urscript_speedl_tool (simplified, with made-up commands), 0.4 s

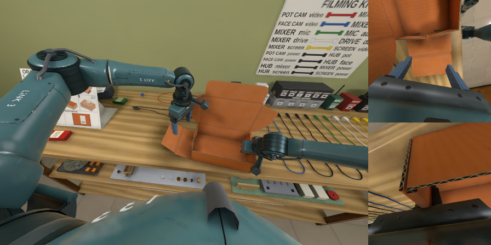R 293 485 315, 11 88 47, -97 0 23, 10. L -9 381 378, -2 100 0, -58 -1 -82, 86. Base. Head 12 44. Camera 509, 0 69 72, 100 0 0

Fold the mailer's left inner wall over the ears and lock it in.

right: speedl(in_tool([0.000, 0.000, 0.000, 0.00, 0.00, 0.00]), a=5)
right: rq_move(235)
left: speedl(in_tool([-0.256, 0.082, 0.010, -0.05, -0.02, 1.82]), a=5)
left: rq_move(55)
set_base([0.000, 0.000, 0.000])
set_head([0.00, 0.00])
